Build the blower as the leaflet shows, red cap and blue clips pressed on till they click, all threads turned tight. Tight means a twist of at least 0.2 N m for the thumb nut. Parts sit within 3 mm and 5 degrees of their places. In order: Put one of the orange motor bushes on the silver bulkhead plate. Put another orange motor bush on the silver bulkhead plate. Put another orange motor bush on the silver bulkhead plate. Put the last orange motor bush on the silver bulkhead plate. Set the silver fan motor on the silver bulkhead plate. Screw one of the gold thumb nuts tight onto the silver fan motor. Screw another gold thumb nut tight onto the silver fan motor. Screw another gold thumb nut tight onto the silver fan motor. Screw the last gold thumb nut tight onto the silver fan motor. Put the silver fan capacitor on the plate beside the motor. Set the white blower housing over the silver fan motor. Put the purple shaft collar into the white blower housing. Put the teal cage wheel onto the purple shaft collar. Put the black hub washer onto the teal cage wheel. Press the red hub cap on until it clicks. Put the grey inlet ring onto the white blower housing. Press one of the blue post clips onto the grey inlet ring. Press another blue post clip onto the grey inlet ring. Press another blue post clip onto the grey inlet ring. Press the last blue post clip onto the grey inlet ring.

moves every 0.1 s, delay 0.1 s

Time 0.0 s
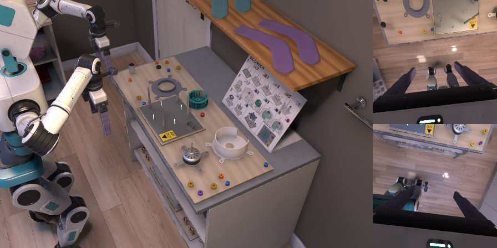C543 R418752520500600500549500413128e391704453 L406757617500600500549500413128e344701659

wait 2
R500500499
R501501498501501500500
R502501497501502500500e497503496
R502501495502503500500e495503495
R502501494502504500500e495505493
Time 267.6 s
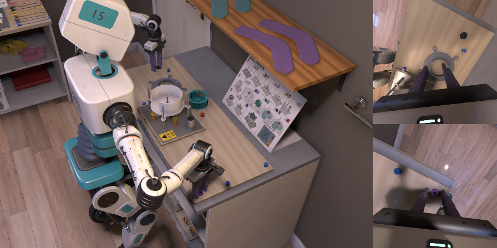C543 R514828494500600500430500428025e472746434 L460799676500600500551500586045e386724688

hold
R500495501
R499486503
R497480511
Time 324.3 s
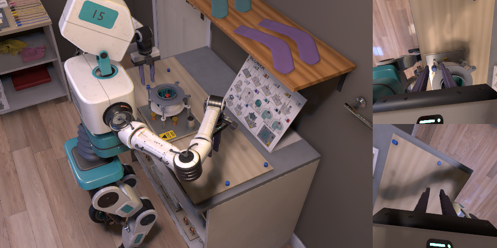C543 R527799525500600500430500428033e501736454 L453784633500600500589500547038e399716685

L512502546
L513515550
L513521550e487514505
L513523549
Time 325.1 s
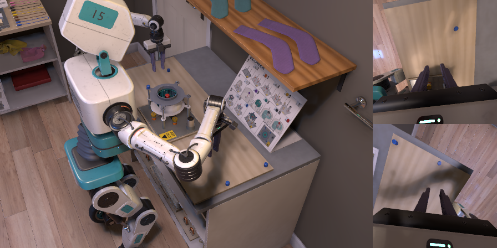C543 R527799525500600500430500428033e501736454 L464799675500600499588501547038e390729689

L514523549
L514524549
L514524549e516505499
L513522546
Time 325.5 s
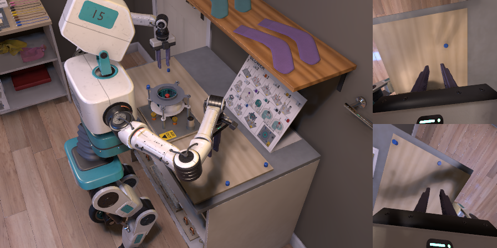C543 R527799525500600500430500428033e501736454 L470809697500600499588501547038e396732689

L512520539
L509520530
L506518518
L504513509
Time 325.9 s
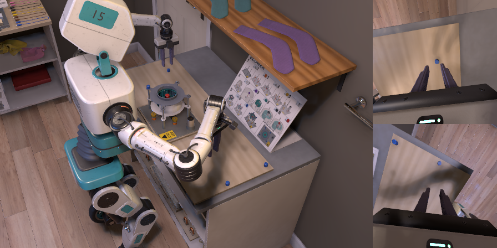C543 R527799525500600500430500428033e501736454 L473818710500600499588501547038e402736689

L502507503501499500500
hold
hold
hold
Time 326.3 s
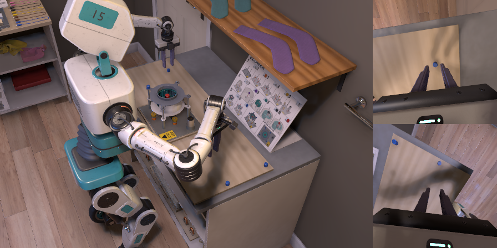C543 R527799525500600500430500428033e501736454 L473819711500600500588500547038e403737689

hold
L501511501
L501521502
L500521501
L501515500
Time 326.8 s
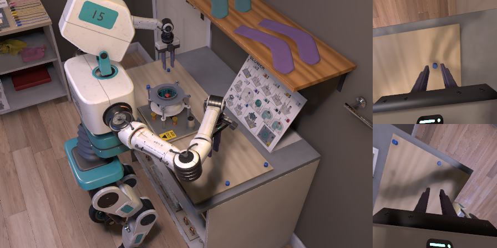C543 R527799525500600500430500428033e501736454 L474825711500600500588500547038e405740688

L501508500
hold
hold
hold
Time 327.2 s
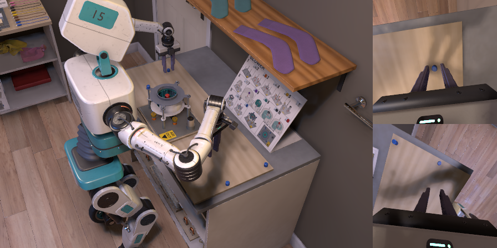C543 R527799525500600500430500428033e501736454 L474828711500600500588500547038e405740688

L500500500
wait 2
L499500500500501500462
hold
L500500500
hold
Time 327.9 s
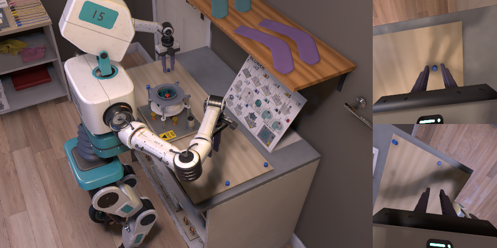C543 R527799525500600500430500428033e501736454 L474828711500600500588500547038e405740688

hold
hold
hold
hold
L500495499
